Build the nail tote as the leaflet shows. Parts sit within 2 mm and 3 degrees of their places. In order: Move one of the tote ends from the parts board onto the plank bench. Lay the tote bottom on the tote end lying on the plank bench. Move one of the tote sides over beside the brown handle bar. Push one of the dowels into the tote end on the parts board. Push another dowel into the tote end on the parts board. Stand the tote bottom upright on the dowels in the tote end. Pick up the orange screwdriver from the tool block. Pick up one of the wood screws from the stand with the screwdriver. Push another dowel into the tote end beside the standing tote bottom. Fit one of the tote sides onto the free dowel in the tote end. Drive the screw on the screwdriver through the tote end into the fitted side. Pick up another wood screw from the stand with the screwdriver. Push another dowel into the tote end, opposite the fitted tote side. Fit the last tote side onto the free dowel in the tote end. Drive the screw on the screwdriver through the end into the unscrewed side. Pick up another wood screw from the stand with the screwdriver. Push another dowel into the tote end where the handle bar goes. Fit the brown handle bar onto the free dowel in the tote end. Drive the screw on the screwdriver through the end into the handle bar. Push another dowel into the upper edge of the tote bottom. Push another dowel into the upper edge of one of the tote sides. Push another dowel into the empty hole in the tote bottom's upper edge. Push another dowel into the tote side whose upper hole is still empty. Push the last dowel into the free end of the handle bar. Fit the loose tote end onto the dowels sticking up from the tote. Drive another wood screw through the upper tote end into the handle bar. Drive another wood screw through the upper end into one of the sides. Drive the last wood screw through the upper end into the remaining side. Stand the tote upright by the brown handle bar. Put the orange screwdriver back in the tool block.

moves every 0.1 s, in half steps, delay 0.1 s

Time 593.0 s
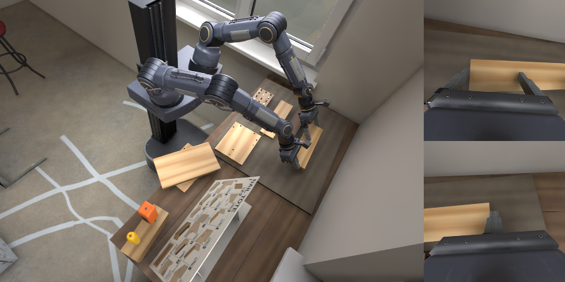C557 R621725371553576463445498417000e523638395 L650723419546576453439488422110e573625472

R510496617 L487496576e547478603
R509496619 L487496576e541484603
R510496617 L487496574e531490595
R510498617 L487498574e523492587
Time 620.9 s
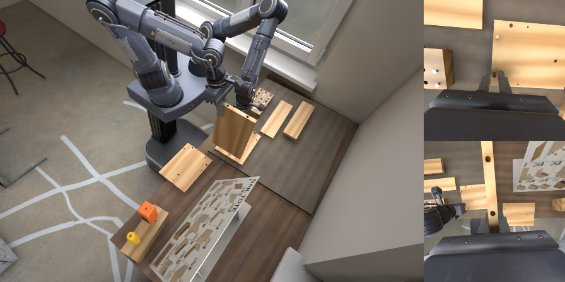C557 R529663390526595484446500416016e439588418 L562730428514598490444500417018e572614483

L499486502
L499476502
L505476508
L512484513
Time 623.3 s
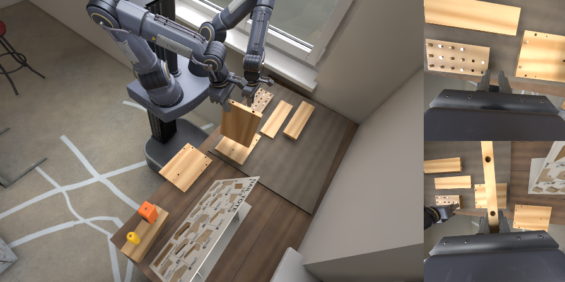C557 R536664399535594501455518412016e440589414 L572712451519598489450500413018e567600509

R593508588525484490500 L540462611498488493500
R587498592509496499500 L537462612498488493500
R576488594491508507500 L539460615498488495500
R551488587474518514500 L540460615498490495500
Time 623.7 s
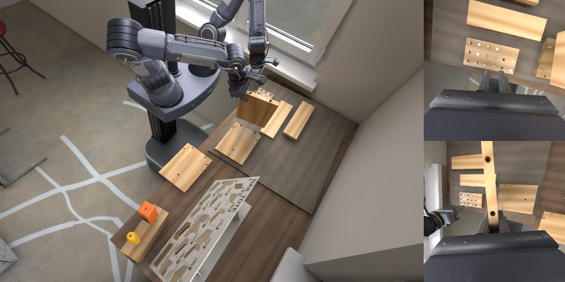C557 R554665416538591516463531412016e454597393 L580705474524596489457500410018e554592531

R527498572462524516500 L539460613498490495500
R505514549464522512500 L540460611500490494500
R495526530471516509500 L538460610500488494500
R491532512484508503500 L538460610498490493500
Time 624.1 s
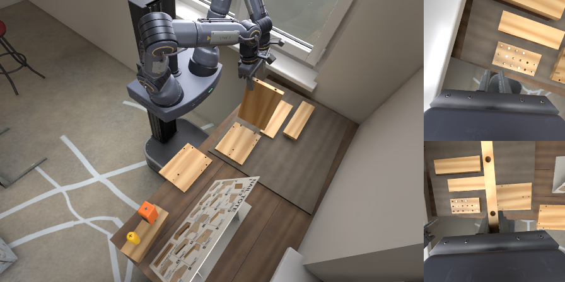C557 R560667430527595488448504415016e475595399 L589697497528595489464500407018e533588543

R495524502 L535462601498490495500
L528470581500492496500
R498500499500500500500 L518480556501496496500
R497498501 L509490529
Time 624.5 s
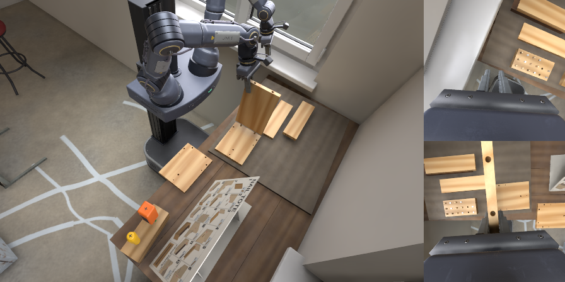C557 R559671430526595483446500416016e479595401 L596690516532594489471499404018e519587545

L503496510
hold
hold
hold
L496498500
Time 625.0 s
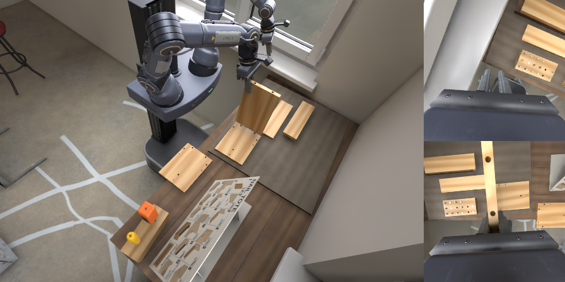C557 R559672430526595483446500416016e479595401 L597689518533594490471500404018e518587545

R496496499
hold
R496496500
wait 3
R498498499
R498500499
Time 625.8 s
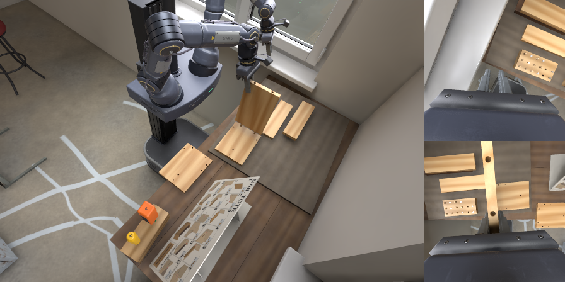C557 R559672430526595483446500416016e479595401 L597689518533594490471500404018e518587545

R498502499
R498504499
R498506499
R498504499498500499500
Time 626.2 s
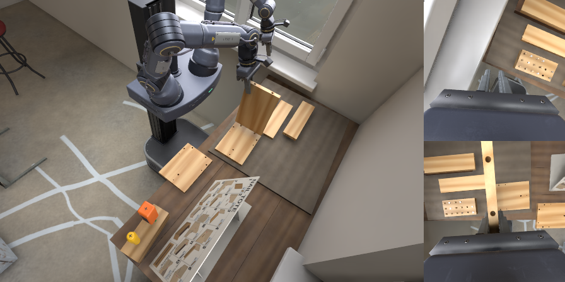C557 R559673430526595483446500416016e479596401 L597689518533594490471500404018e518587545

hold
R497498501
hold
R496498500
R496498500
R496504500
R498510499e507508494
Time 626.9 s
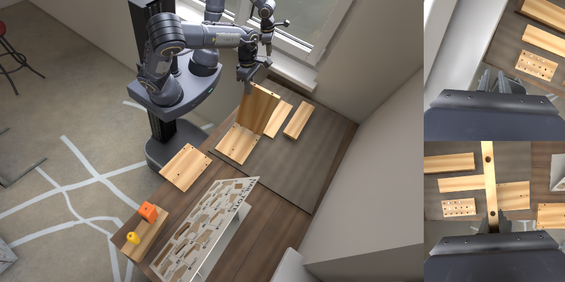C557 R559674430526595483446500416016e480596400 L597689518533594490471500404018e518587545

R496516499
R496522499
R496526499
R499532497
